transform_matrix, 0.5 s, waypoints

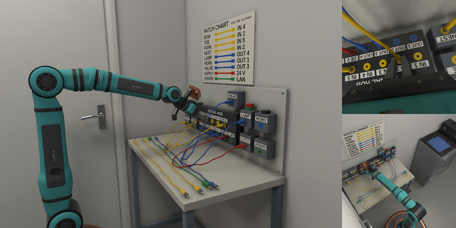R 777 -21 153, 79 -6 -61, 8 100 0, 13. Camera 63 -1054 406, 45 88 -18, 89 -46 -3
matrix: -0.612 0.080 0.787 0.777 0.050 0.997 -0.063 -0.021 -0.789 0.001 -0.614 0.153; gripper: 0.013

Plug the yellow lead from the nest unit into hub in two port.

matrix: -0.611 0.077 0.788 0.793 0.048 0.997 -0.060 -0.022 -0.790 0.002 -0.613 0.153; gripper: 0.000
